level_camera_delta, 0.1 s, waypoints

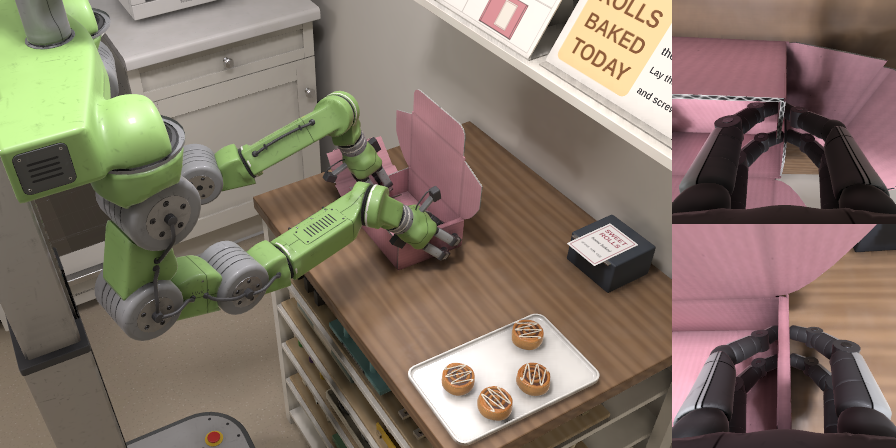R 193 1083 1213, 65 68 35, 47 1 -88, 4, tips 19 -9 144, 18 11 143, -18 11 143, -18 -10 142. L 58 1078 1381, 34 92 17, -46 0 89, 0, tips 17 1 144, 18 -11 147, -18 -6 142, -18 8 143. Base. Camera 1973, -2 65 76, 100 3 0

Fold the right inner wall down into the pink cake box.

R499532496500501499496t500507497i500492498m500491498r500504499 L498508501500500501500t501475483i500544469m500515492r500488495 B501500500
